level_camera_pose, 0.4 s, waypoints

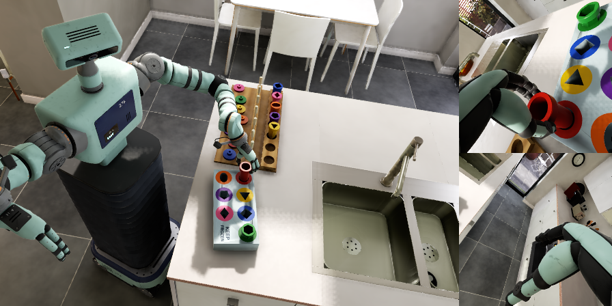R -317 657 289, 0 100 0, 89 0 -46, 81, tips 13 -10 103, 18 89 104, 3 90 105. L 140 1033 778, 0 100 1, -84 -1 54, 42, tips 13 -11 104, 20 -66 105, 6 -66 105. Base. Camera 1160, 6 77 63, 100 -8 0
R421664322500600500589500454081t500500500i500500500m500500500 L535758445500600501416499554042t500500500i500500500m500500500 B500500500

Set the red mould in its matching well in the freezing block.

L535767445500600501416499554027t501486498i499507499m500508498
